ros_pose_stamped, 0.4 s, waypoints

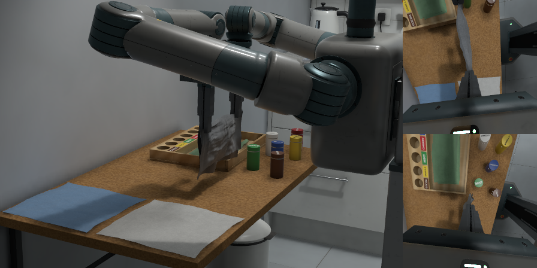R 415 -128 944, 2 0 -100, -100 1 -2, 2. L 417 61 942, 1 0 -100, -100 1 -1, 2. Base. Camera -316 1546 1365, 43 -86 -26, -89 -45 1
right_pose: {position: {x: 0.4150, y: -0.1276, z: 0.9440}, orientation: {x: -0.704, y: 0.710, z: -0.004, w: 0.007}}
right_gripper: {position: 0.0019}
left_pose: {position: {x: 0.4166, y: 0.0608, z: 0.9419}, orientation: {x: -0.704, y: 0.710, z: -0.004, w: 0.004}}
left_gripper: {position: 0.0019}
base: {forward: 0.0000, left: 0.0000, turn_left: 0.000}

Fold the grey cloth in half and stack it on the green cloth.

right_pose: {position: {x: 0.4787, y: -0.1962, z: 0.9743}, orientation: {x: -0.709, y: 0.704, z: -0.023, w: 0.022}}
right_gripper: {position: 0.0000}
left_pose: {position: {x: 0.4791, y: -0.0073, z: 0.9730}, orientation: {x: -0.709, y: 0.705, z: -0.023, w: 0.021}}
left_gripper: {position: 0.0000}
